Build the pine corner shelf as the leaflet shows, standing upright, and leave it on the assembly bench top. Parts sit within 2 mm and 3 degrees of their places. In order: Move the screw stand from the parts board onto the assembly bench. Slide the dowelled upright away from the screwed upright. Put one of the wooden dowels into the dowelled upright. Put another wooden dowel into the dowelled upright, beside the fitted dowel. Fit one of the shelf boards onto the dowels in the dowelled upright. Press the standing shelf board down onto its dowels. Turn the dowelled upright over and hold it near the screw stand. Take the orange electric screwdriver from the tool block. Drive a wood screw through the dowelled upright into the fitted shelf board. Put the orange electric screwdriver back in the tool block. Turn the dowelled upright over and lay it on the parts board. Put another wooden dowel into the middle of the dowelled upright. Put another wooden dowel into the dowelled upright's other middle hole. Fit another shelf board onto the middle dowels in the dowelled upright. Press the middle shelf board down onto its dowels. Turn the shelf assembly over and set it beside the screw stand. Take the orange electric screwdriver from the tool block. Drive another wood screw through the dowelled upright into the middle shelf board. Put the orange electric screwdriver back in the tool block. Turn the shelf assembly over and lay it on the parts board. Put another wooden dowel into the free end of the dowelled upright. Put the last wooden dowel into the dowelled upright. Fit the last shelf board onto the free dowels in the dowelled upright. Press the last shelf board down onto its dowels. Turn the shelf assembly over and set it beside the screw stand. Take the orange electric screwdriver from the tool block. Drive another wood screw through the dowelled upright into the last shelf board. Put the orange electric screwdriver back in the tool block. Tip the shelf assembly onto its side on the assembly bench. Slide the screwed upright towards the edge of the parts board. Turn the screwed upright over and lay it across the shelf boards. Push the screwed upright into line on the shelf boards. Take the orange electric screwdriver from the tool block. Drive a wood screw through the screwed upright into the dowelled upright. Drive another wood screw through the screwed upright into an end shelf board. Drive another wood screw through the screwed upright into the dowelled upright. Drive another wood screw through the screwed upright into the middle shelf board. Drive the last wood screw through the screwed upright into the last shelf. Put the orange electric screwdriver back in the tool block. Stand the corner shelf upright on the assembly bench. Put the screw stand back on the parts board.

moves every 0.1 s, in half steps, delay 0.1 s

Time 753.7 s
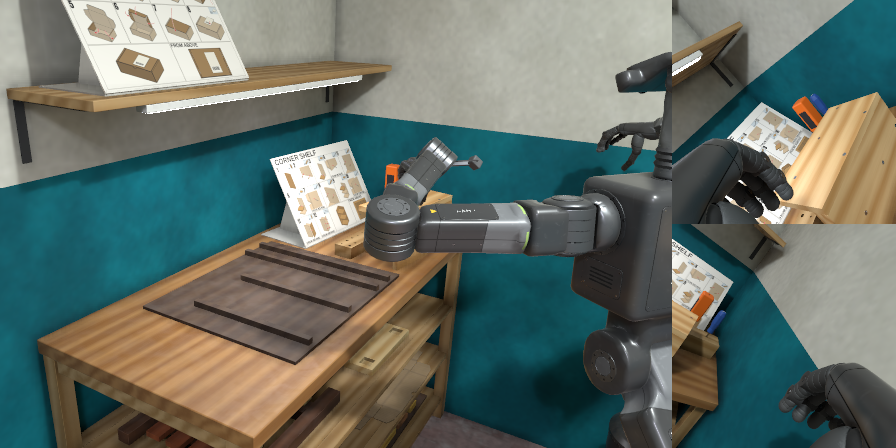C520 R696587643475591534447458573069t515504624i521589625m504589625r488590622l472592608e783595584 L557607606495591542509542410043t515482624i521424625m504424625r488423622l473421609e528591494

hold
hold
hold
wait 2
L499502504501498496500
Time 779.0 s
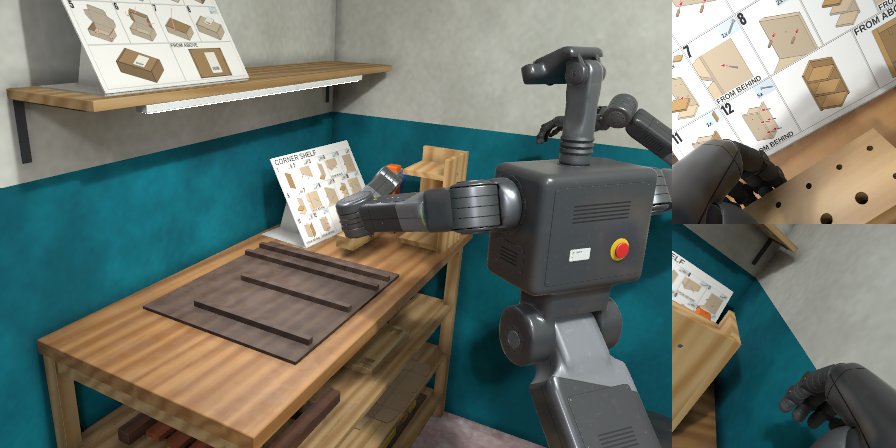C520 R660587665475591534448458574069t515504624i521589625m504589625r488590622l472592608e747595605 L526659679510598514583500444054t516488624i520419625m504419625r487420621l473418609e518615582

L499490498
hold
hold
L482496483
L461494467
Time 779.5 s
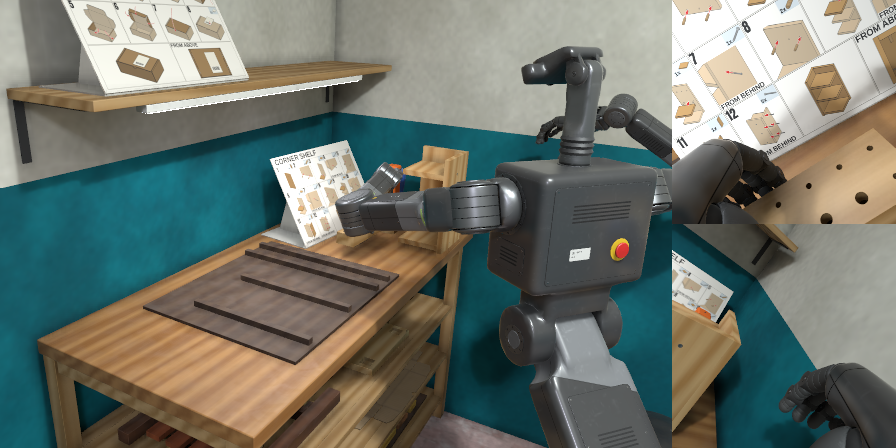C520 R660587665475591534448458574069t515504624i521589625m504589625r488590622l472592608e747595605 L526658679510599514583500443054t516488624i520419625m504419625r487420621l473418609e517614582

L440492453t500462490m501512498l500501500
L433490447e451492445
L427490442e450488439
L427488441500498500500e455490437
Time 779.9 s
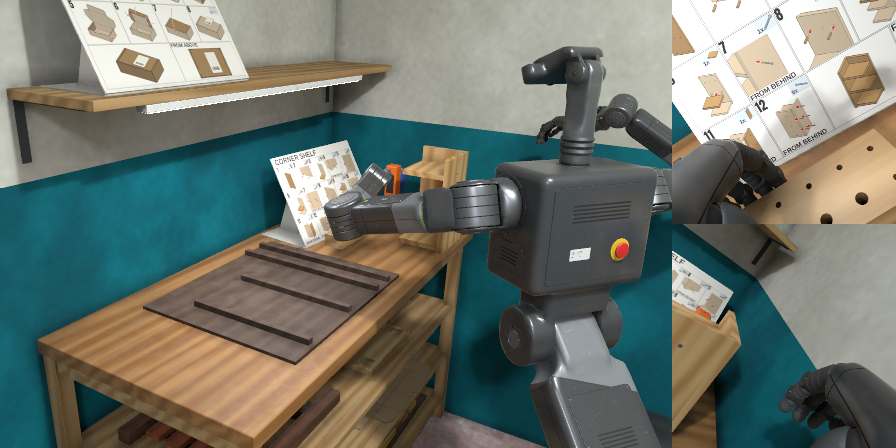C520 R660587665475591534448458574069t515504624i521589625m504589625r488590622l472592608e747595605 L515657671510598514583500444054t515488624i520419625m504419625r487420621l473419609e509613573

L427488441e459490436
L427488441e463488435
L424488439e465488434
L425486441e469486434
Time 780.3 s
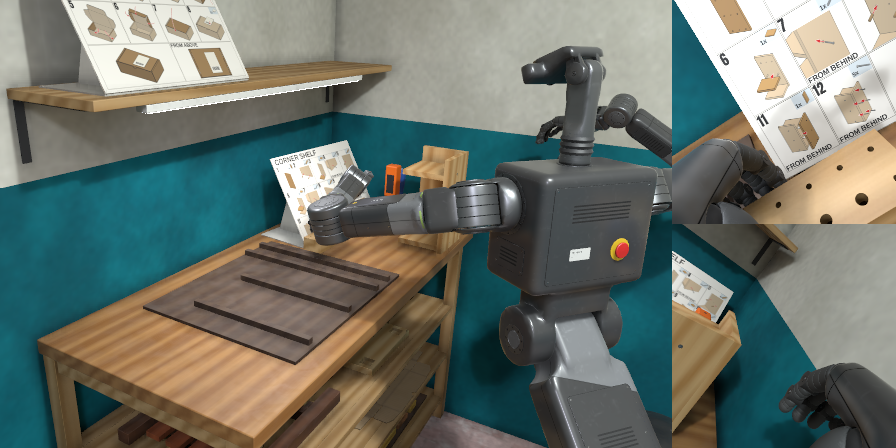C520 R660587665475591534448458574069t515504624i521589625m504589625r488590622l472592608e747595605 L500656659510598514583500444054t515488624i520419625m504419625r487420621l473419609e500611559

L426486439e472484436
L427486441e476484436
L427488441e481484439
L427486441500498500500e484482442
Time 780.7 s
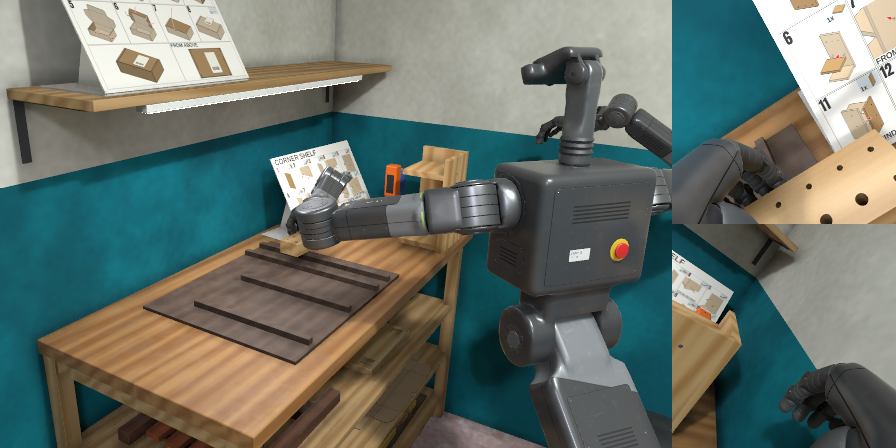C520 R660587665475591534448458574069t515504624i521589625m504589625r488590622l472592608e747595605 L484654646510598514583500444054t515488624i520419625m504419625r487420621l473419609e494608546

L427486441e487482443
L427490441e489482443
L425488441
L425488441
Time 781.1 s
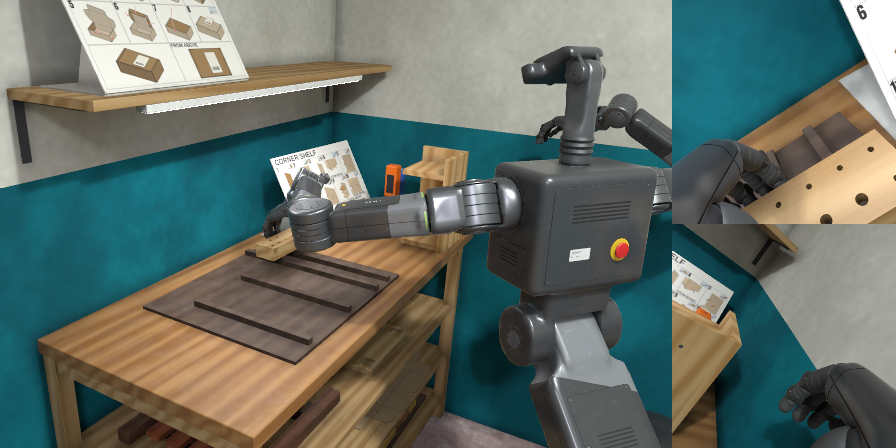C520 R660587665475591534448458574069t515504624i521589625m504589625r488590622l472592608e747595605 L469652634510598515583500445054t515488624i520419625m504419625r487420621l473419609e491605534

L427490441502498499500
L427492441
L427492441
L427492441
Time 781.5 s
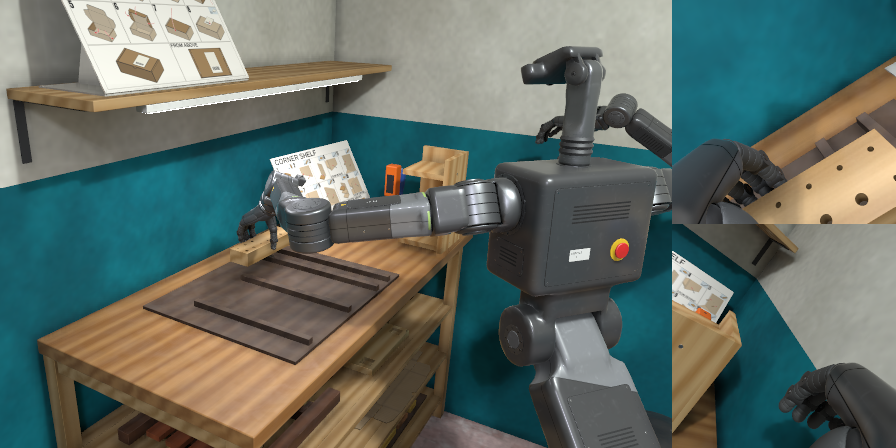C520 R660587665475591534448458574069t515504624i521589625m504589625r488590622l472592608e747595605 L453651622510598515584500445054t515488624i520419625m504419625r487420621l473419609e490602525

L429494442
L427496441
L427500442501498502500
L429504442
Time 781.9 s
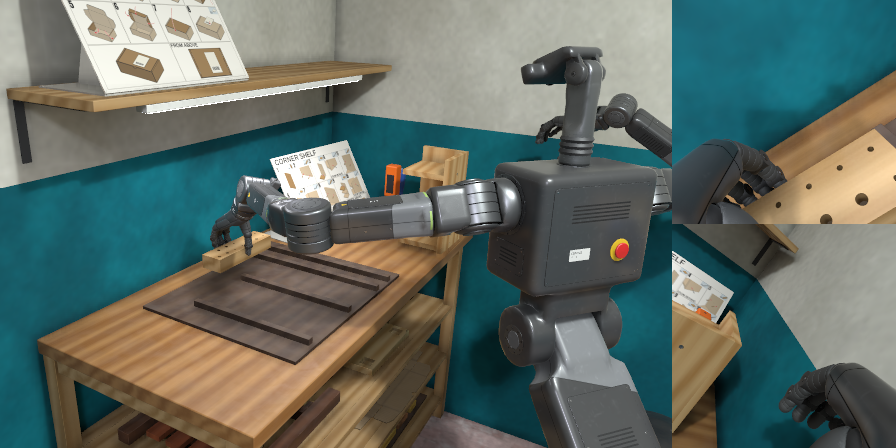C520 R660587665475591534448458574069t515504624i521589625m504589625r488590622l472592608e747595605 L437651610510598515584500445054t515488624i520419625m504419625r487420621l473419609e490600519

L430514444
L436522448
L456540464
L476554479
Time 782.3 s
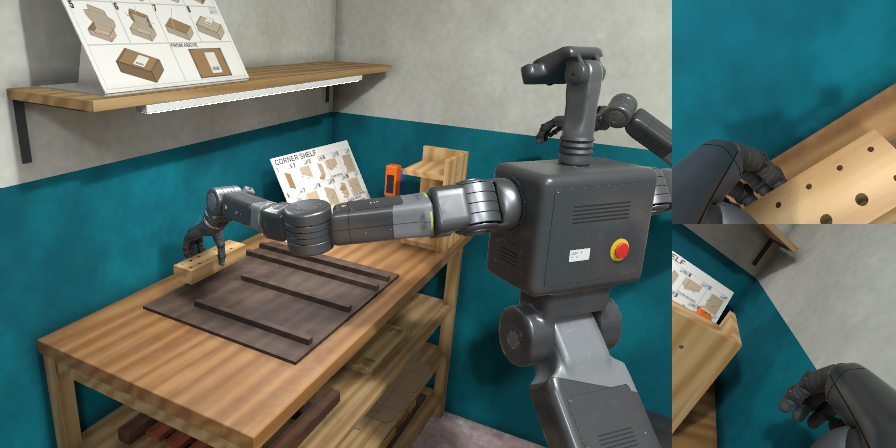C520 R659587665475591534448458574069t515504624i521589625m504589625r488590622l472592608e747595605 L422654598510598516584500446054t515488624i520419625m504419625r487420621l473419609e490601519

L491550492e501514515
L499536498
L502516499
hold
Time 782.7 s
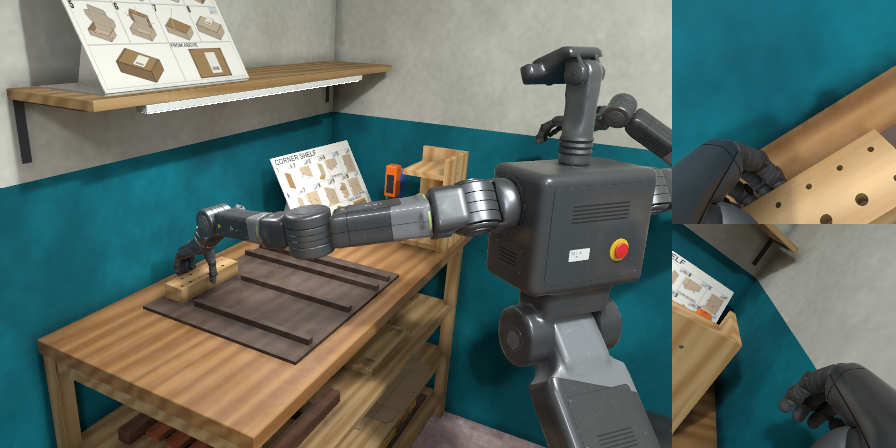C520 R659587665476591534448458574069t515504624i521589625m504589625r488590622l472592608e747595605 L418665595510598516584500446054t515488624i520419625m504419625r487420621l473419609e491604522

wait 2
L503498501t500471494i500516498m500509498r501504500
Lt500490499i500506499m500503499r500501500
Lt500501500i500499500m500499500r500499500l500499500
Lt500501500i500499500m500499500r500499500l500498500
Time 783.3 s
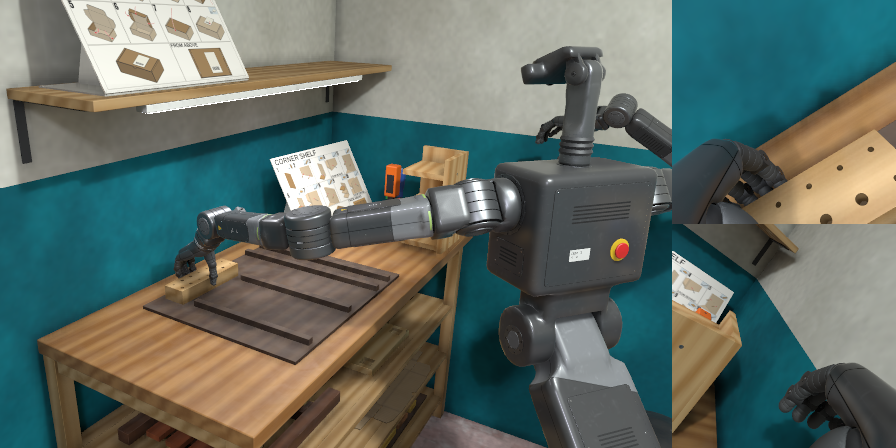C520 R660587665476591534448458574069t515504624i521589625m504589625r488590622l472592608e747595605 L418666595510598516584500446055t515488624i521419625m504419625r487419622l473419609e491604522

Lt500501500i500498500m500498500r500498500l500497500
Lt500502500i500498500m500498500r500497500l500497500
Lt500506500i500495500m500495500r500495500l500495500
Lt500510499i500490500m500490500r500490500l500491498
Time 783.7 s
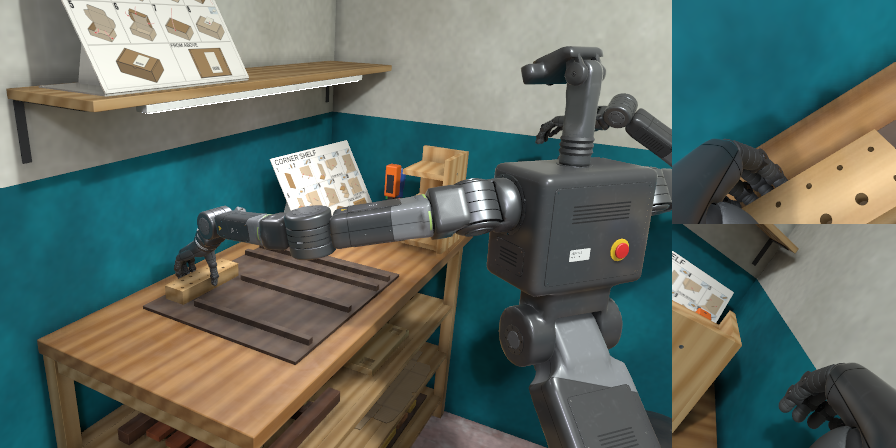C520 R660587665475591534448458574069t515504624i521589625m504589625r488590622l472592608e747595605 L418666595509598516584501446061t515491624i521416625m504416625r487416622l473415609e491604522

Lt500513500i500486500m500485500r500486500l500488496
Lt500509500i500490500m500490500r500490500
Lt500504500i500496500l500495498
Ll500499500
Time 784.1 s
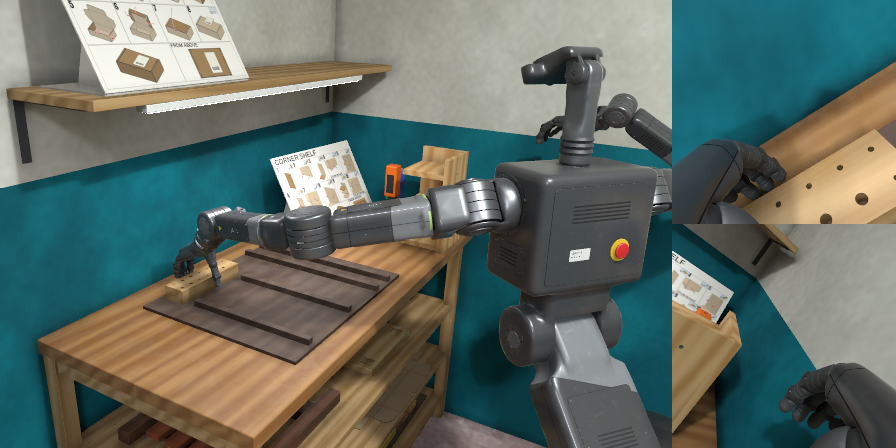C520 R660587665475591534448458574069t515504624i521589625m504589625r488590622l472592608e747595605 L418666595509598516584501446087t515504624i521402625m504402625r487403622l473403606e491604522

hold
Ll500499500
hold
L502496499
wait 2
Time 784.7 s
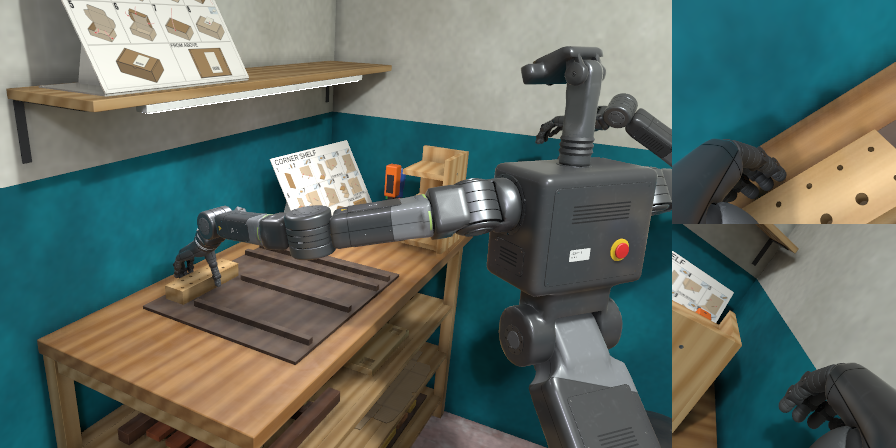C520 R660587665475591534448458574069t515504624i521589625m504589625r488590622l472592608e747595605 L418665595509598516584501446087t515504624i521402625m504402625r487403622l473403606e491604522

L501492502
L501472502
L503446501
L511424494
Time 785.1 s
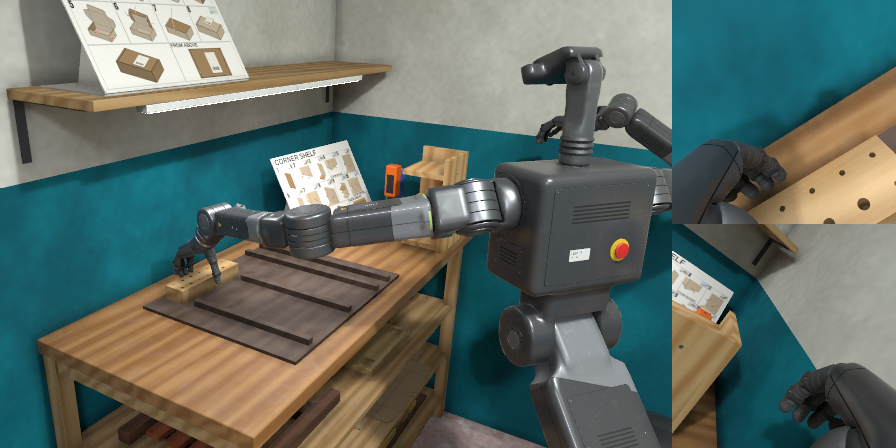C520 R660587665476591534448458574069t515504624i521589625m504589625r488590622l472592608e747595605 L418662595509598516584501446087t515504624i521402625m504402625r487403622l473403606e491604522

L523412486
L546416474
L565430463
L574442458
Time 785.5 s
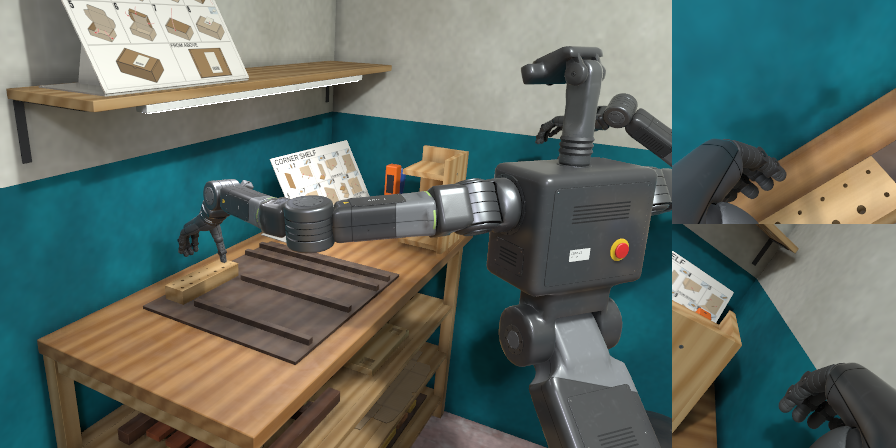C520 R660587665476591534448458574069t515504624i521589625m504589625r488590622l472592608e747595605 L425646592509598516584501446087t515504624i521402625m504402625r487403622l473403606e491596513

L573456460
L559466469
L545474476
L525486487
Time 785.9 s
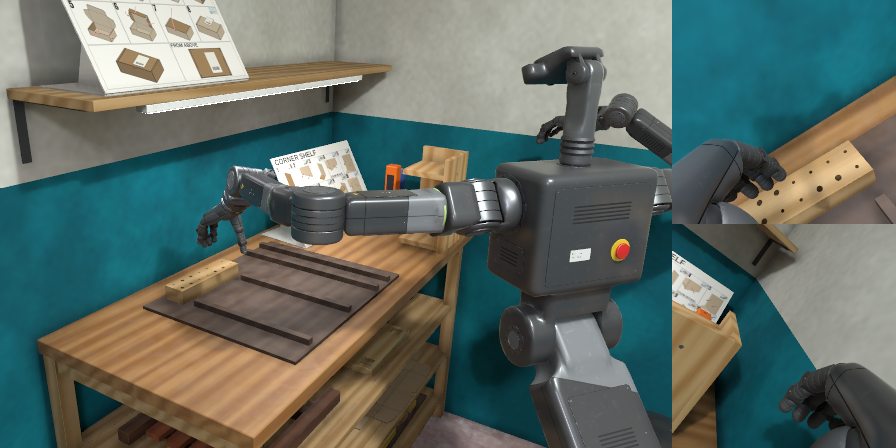C520 R660587664475591534448458574069t515504624i521589625m504589625r488590622l472592608e747595605 L438637584509598516584501446087t515504624i521402625m504402625r487403622l473403606e495586496

hold
hold
hold
hold
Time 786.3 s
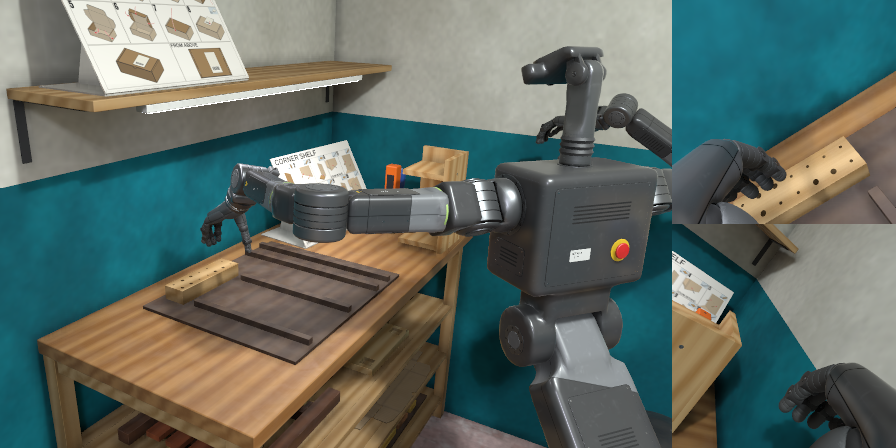C520 R660587664475591534448458574069t515504624i521589625m504589625r488590622l472592608e747595605 L440636582509598516584501446087t515504624i521402625m504402625r487403622l473403606e496584494

hold
L501498504
L504498505
hold
hold
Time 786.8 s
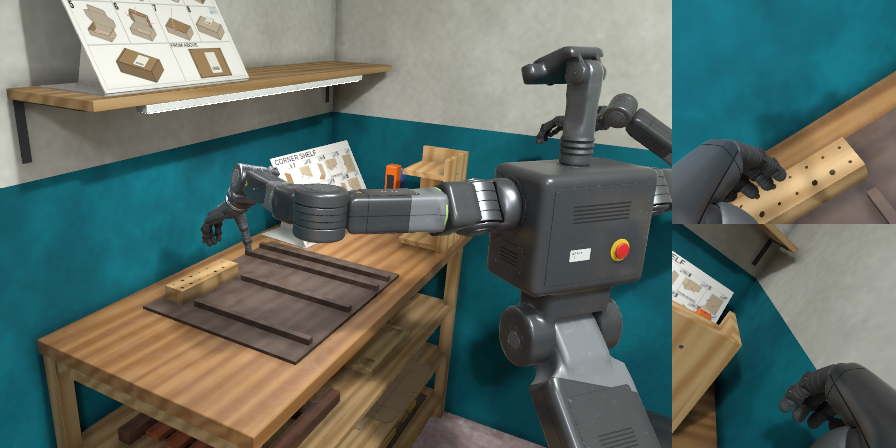C520 R660587664475591534448458574069t515504624i521589625m504589625r488590622l472592608e747595605 L440636583509598516584501446087t515504624i521402625m504402625r487403622l473403606e496584494

hold
hold
hold
hold
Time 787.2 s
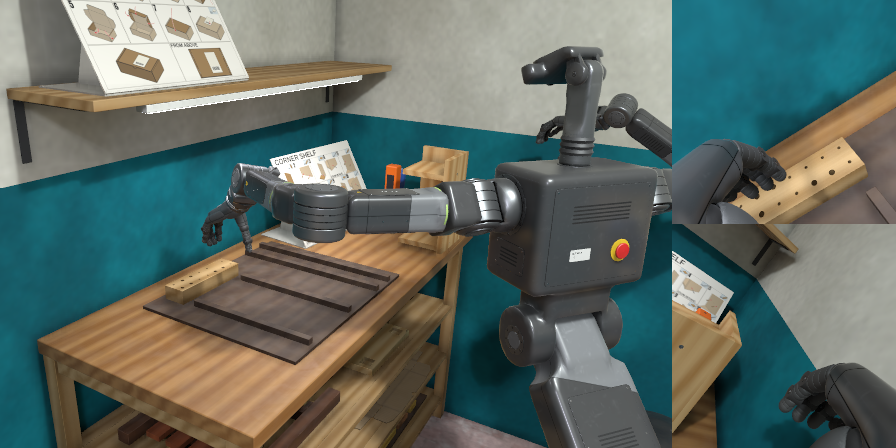C520 R660587664475591534448458574069t515504624i521589625m504589625r488590622l472592608e747595605 L441636583509598516584501446087t515504624i521402625m504402625r487403622l473403606e496584494

hold
hold
hold
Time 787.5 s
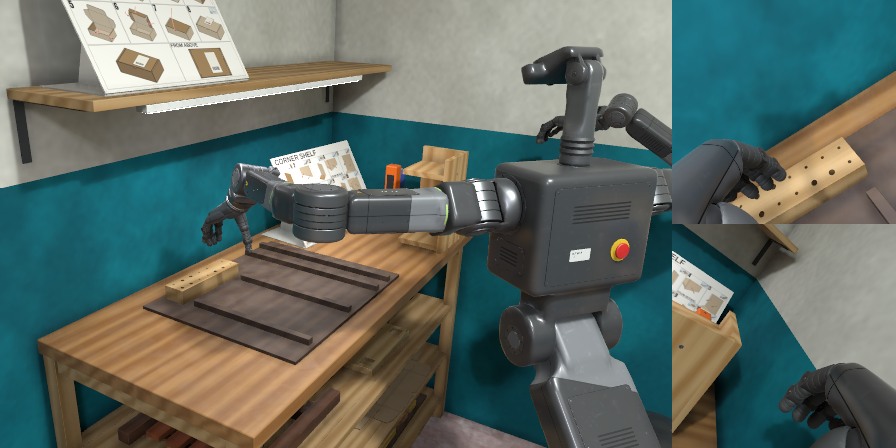C520 R660587664475591534448458574069t515504624i521589625m504589625r488590622l472592608e747595605 L440636583509598516584501446087t515504624i521402625m504402625r487403622l473403606e496584494

L501498502
done
